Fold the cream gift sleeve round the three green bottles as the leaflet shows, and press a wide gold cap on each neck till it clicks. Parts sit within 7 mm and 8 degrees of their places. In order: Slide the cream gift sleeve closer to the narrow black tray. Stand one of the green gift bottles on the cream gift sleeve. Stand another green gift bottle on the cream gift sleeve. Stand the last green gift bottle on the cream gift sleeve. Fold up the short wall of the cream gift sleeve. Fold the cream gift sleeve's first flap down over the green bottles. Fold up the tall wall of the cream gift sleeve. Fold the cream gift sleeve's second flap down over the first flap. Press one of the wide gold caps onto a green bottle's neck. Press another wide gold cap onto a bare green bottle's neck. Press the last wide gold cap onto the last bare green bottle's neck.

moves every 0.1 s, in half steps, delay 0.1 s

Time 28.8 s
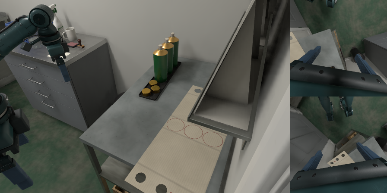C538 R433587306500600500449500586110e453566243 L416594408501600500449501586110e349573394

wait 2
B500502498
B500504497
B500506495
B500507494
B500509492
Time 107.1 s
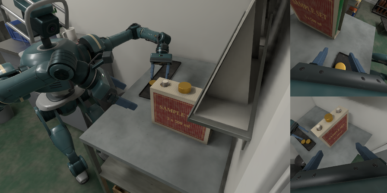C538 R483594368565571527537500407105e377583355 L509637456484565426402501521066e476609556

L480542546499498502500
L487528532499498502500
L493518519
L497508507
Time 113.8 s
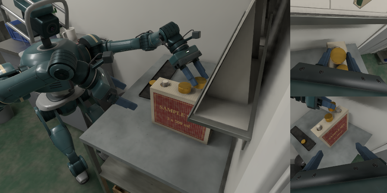C538 R483594368565571526537500407105e377583355 L546600390548564440422499437048e498599488

L524510473501500498500
L513512484
L506514491
L503514499
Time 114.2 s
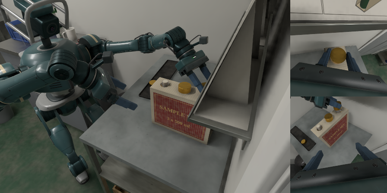C538 R483594368565571527537500407105e377583355 L551603385548564441422500437048e497599480

L502510501
L500510500
L498514499
L500518500
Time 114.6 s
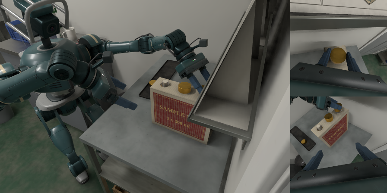C538 R483594368565571527537500407105e377583355 L551605385549564441422500437048e497600481

L500516500
L500516500
L500514500
L499516502
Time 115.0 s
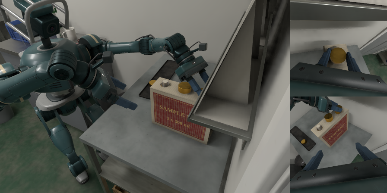C538 R483594368565571527537500407105e377583355 L551607385549564440422500437048e497602482

L502520501
hold
hold
L502512501
L502506501
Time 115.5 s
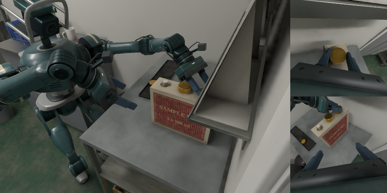C538 R482594368565571527537500407105e377583355 L551608385549563440422500437048e498602482

L502500501
L502496501
L500494500
hold
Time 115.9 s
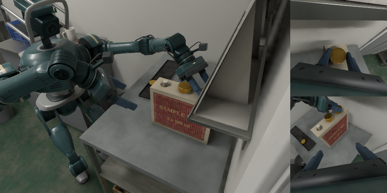C538 R483595368565571527537500407105e377583355 L551608385548564440422500437048e497602482

hold
L499494502500500500518
hold
hold
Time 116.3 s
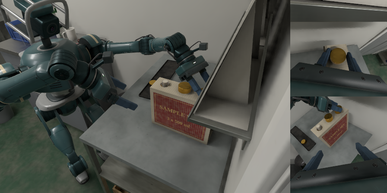C538 R483594368565571527537500407105e377583355 L551607385548564440422500437056e497601481

hold
hold
hold
L497496501
L493486506
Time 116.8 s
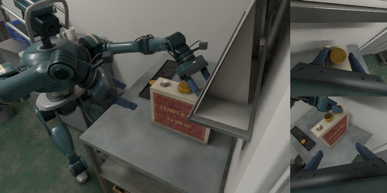C538 R483594368565571527537500407105e377583355 L551607385548564441422500437066e497601481

L486466518
L478446534
L469448556500502500500e506476556
L460468579502508501500e508492581
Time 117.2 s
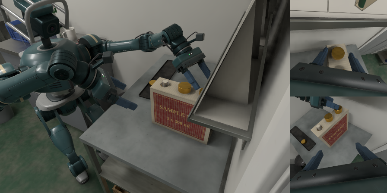C538 R483594368565571527537500407105e377583355 L546597392548564440422500437066e498597488

L459496596504512501500
L457514601503514503500
L455526601503516503500
L456532599504516501500
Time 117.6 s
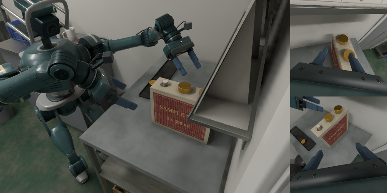C538 R483594368565571527537500407105e377583355 L538598412542565437417501445066e499602509

L455538596504514501500
L453544595503516503500
L454550594505516504500
L455552592505516504500
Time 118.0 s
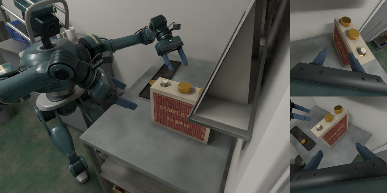C538 R483594368565571527537500407105e377583355 L530605430536567435412501453066e495606526

L453556589503516503500
L452560586504516501500
L454564583504516501500
L452566582505516504500
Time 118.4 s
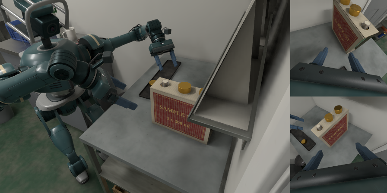C538 R483594368565571527537500407105e377583355 L520617448528568433407501462066e483609547

L453568580503516503500
L453568578504516501500e410498567
L455570575504516501500e412506557
L455568570504516501500
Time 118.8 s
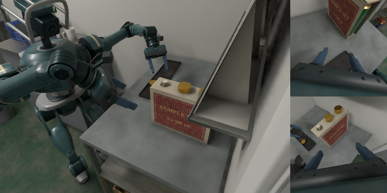C538 R483594368565571527537500407105e377583355 L510633466519570432403501474066e461609567

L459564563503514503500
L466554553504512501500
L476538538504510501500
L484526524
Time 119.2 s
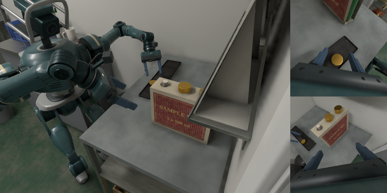C538 R483594368565571527537500407105e377583355 L503644478512572432401501483066e447609573

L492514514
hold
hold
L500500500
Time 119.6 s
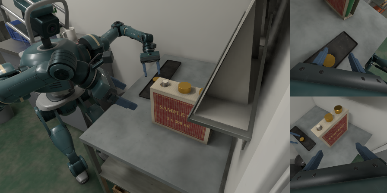C538 R483594368565571527537500407105e377583355 L502645479511572432401500484066e446609573

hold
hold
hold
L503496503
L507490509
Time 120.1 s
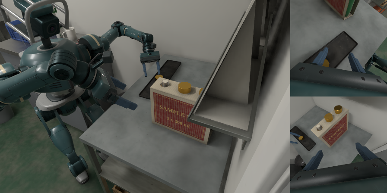C538 R483594368565571527537500407105e377583355 L502646479511572432401500484066e446609573

L514492523
L523498535498502499500
L527506539
L525508534
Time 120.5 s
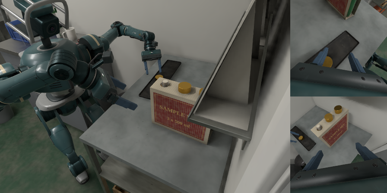C538 R483594368565571527537500407105e377583355 L504644484511572432401500484066e444609574

L516506524
L511504515
hold
hold
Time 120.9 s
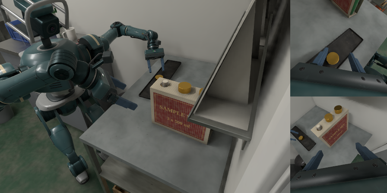C538 R483594368565571527537500407105e377583355 L508645489511572431401500485066e444610574

hold
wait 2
L504506501
L507516503
L512532507e507508499
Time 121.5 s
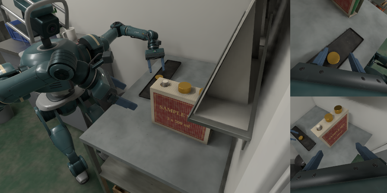C538 R483594368565571527537500407105e377583355 L509646489511572431401501485066e444610574

L514544508e509510499
L509546506e509506499
L504540501e504500500
L500530500e504500500
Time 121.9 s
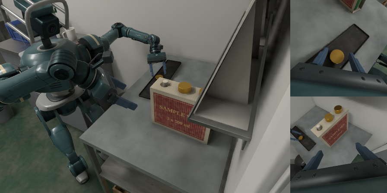C538 R483594368565571527537500407105e377583355 L511655491511572431401500485066e445611574

L500518500e504502500
L500508500e499504497
hold
hold
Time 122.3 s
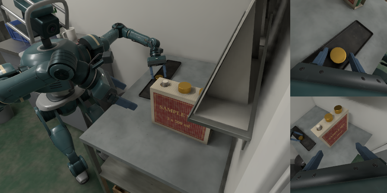C538 R483594368565571527537500407105e377583355 L511658490511572431401501485066e445612574

L499500502499500502472
hold
L500500500500500500500
hold
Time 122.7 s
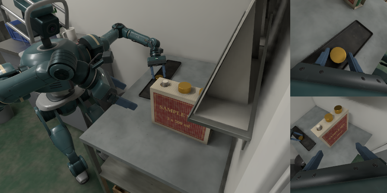C538 R483594368565571527537500407105e377583355 L511658491510572431401500485049e445612574

hold
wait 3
L500490500
L501474498
L501450492
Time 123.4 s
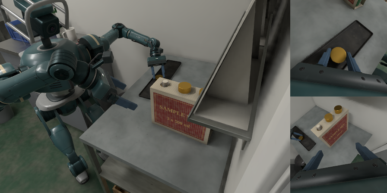C538 R483594368565571527537500407105e377583355 L511658490511572431401500485048e445612574

L499432480
L498424456
L499426433
L499428422
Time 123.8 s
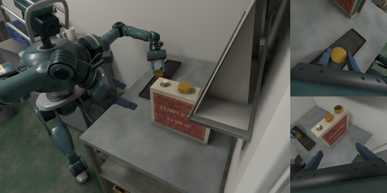C538 R483594368565571527537500407105e377583355 L511645486511572431401500485048e448610573

L498428419e568502469
L500428420
L500426418
L498430419
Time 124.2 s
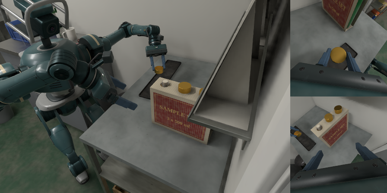C538 R483594368565571526537500407105e377583355 L511628468511572431401500485048e466609564

L497430417
L499432418500498500500
L500434414
L502438410
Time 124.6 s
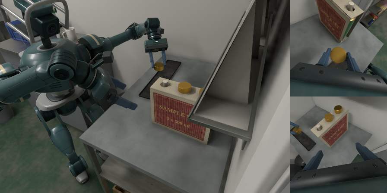C538 R483594368565571526537500407105e377583355 L510614450511572432401500484048e483608548

L502444408
L502452408
L505462412e540474411
L505474424e528476425
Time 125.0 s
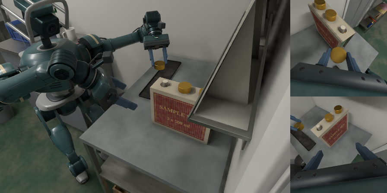C538 R483594368565571526537500407105e377583355 L510603431511572432401500484048e494605528

L505482439
L504490458
L504494474
L503498488
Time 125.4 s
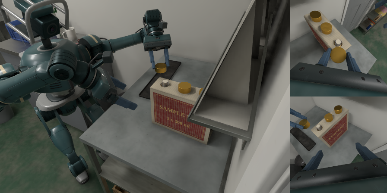C538 R483594368565571527537500407105e377583356 L511600421511572432401500484048e497603520

hold
hold
hold
hold
L503502488
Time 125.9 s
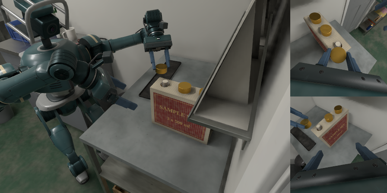C538 R483594368565571527537500407105e377583356 L511599419511572432401500484048e497602518

L506502474
L511506457
L514506450
L514508454
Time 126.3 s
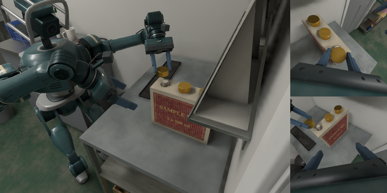C538 R483594368565571526537500407105e377583356 L513600411511572432401500484048e498602511

L512510466
L505512483
L501514492
L501512498
